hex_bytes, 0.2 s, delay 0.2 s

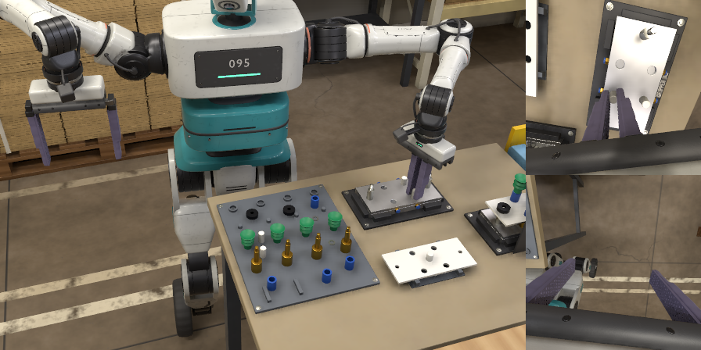R -353 736 949, 0 100 0, -99 0 -17, 128. L 379 947 1088, 0 100 0, -59 0 80, 12. Base. Camera 991, 1 64 77, 100 -1 0

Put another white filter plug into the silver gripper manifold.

8008008008008008000007FF802818800800800FFF800800800
